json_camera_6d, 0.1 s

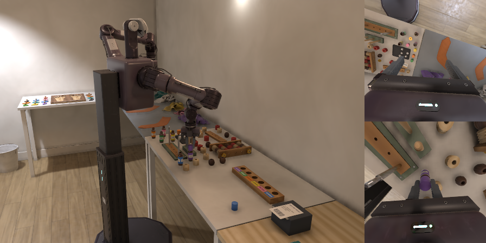R 51 151 1904, 1 96 30, 98 5 -18, 28. L -224 -325 2259, 0 96 30, -54 -25 80, 110. Base. Camera 809, 0 -95 -30
{"right": {"position": [0.051, 0.151, 1.904], "rotation": [0.187, -0.293, 0.938, 0.982, 0.047, -0.182], "gripper": 0.028}, "left": {"position": [-0.224, -0.325, 2.259], "rotation": [-0.842, 0.160, -0.515, -0.539, -0.249, 0.804], "gripper": 0.110}, "base": [0.000, 0.000, 0.000]}

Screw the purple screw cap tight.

{"right": {"position": [0.051, 0.156, 1.904], "rotation": [0.641, -0.224, 0.734, 0.768, 0.190, -0.612], "gripper": 0.000}, "left": {"position": [-0.223, -0.325, 2.259], "rotation": [-0.842, 0.160, -0.515, -0.539, -0.250, 0.804], "gripper": 0.110}, "base": [0.000, 0.000, 0.000]}
